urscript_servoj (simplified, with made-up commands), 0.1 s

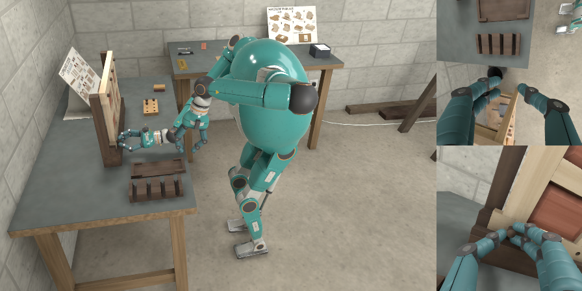R joints 58 3 -56 62 -54 -62 159, 654 53 850, 100 -3 -5, 0 -90 44, 6, tips 0 -12 145, 12 14 146, -12 8 146. L joints 115 114 -94 128 96 -73 36, 392 395 1021, 28 0 -96, -96 3 -28, 27, tips 0 23 146, 12 -22 147, -12 -22 147. Torso joints 454. Base. Camera 481 1363 1703, -16 -80 -57, -98 19 1
right: servoj([1.0136, 0.0600, -0.9743, 1.0894, -0.9397, -1.0853, 2.7835])
right: rq_move(242)
right: set_thumb([0.000, -0.012, 0.145])
right: set_index([0.012, 0.014, 0.146])
right: set_middle([-0.012, 0.008, 0.146])
left: servoj([2.0054, 1.9917, -1.6432, 2.2329, 1.6812, -1.2748, 0.6308])
left: rq_move(199)
left: set_thumb([0.000, 0.023, 0.146])
left: set_index([0.012, -0.022, 0.147])
left: set_middle([-0.012, -0.022, 0.147])
set_torso([0.454])
set_base([0.000, 0.000, 0.0000])

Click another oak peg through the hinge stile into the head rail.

right: servoj([1.0026, 0.0631, -0.9759, 1.1108, -0.9424, -1.0947, 2.7736])
right: rq_move(222)
right: set_thumb([0.000, -0.018, 0.145])
right: set_index([0.012, 0.019, 0.146])
right: set_middle([-0.012, 0.017, 0.146])
set_base([0.000, 0.000, 0.0002])
